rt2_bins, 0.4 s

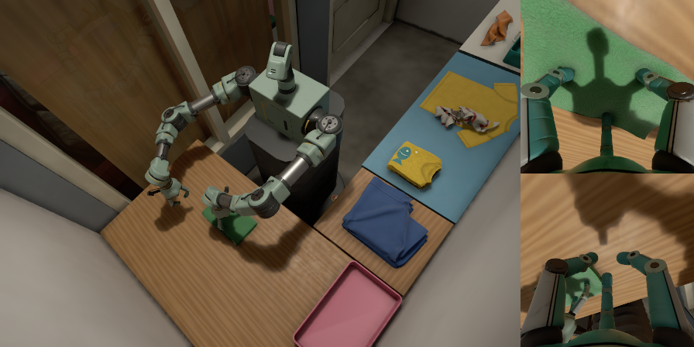R 592 -218 905, 0 1 -100, -87 -49 0, 33, tips 0 -24 147, 21 12 147, -21 12 147. L 504 -21 805, 0 -1 -100, -84 54 0, 99, tips 0 56 147, 51 -31 147, -48 -29 146. Base. Camera 614 609 2204, -24 -41 -88, -67 72 -16

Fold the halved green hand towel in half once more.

0 128 128 128 128 128 128 197 128 128 128 128 128 128 128 128 128 125 140 128 128 128 103 83 128 126 128 127 130 128 133 132 128 128 128 128
